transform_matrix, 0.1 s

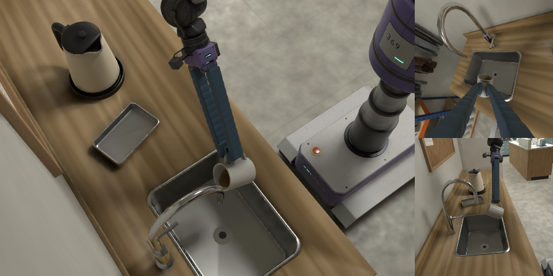R 763 -7 150, 10 59 -80, 17 -80 -57, 13. Camera 1102 457 1383, -23 -38 -90, -82 57 -3
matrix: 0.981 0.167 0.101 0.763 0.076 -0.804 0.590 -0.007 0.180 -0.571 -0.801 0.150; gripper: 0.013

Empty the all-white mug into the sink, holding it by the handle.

matrix: 0.997 0.010 0.077 0.763 -0.037 -0.810 0.585 -0.001 0.069 -0.586 -0.808 0.151; gripper: 0.000
